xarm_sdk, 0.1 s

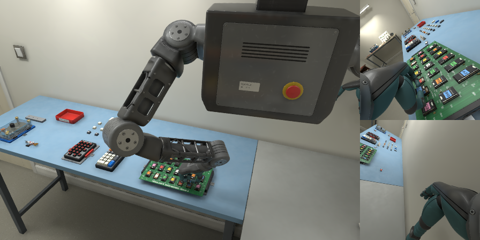R 352 -382 308, 1 -1 -100, 64 77 0, 96, tips 15 -12 123, 21 106 124, 4 106 125, -13 107 122. L 40 210 36, 0 0 -100, -12 -99 0, 4, tips 17 -32 107, 18 -59 108, 7 -44 66, -10 -42 59. Base. Camera -721 81 803, 83 19 -52, 23 -97 1
right.set_servo_cartesian([352.5, -381.6, 307.6, 179.9, 0.6, 140.0])
right.set_gripper_position(850)
right.move_thumb(14.9, -12.0, 123.1)
right.move_index(21.1, 105.6, 124.2)
right.move_middle(3.9, 106.3, 125.3)
right.move_ring(-12.5, 106.7, 121.6)
left.set_servo_cartesian([39.8, 210.0, 35.6, -180.0, 0.0, -6.8])
left.set_gripper_position(38)
left.move_thumb(17.4, -32.5, 106.7)
left.move_index(18.1, -59.2, 108.4)
left.move_middle(6.6, -44.3, 66.1)
left.move_ring(-10.1, -41.5, 59.2)
base.move(0.0, 0.0, 0.0)

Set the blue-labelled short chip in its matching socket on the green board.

left.set_servo_cartesian([39.8, 209.9, 33.6, -180.0, 0.1, -6.6])
left.set_gripper_position(5)
left.move_thumb(17.5, -35.4, 105.4)
left.move_index(18.2, -56.3, 106.8)
left.move_middle(6.6, -44.4, 66.1)
left.move_ring(-10.1, -41.0, 59.9)
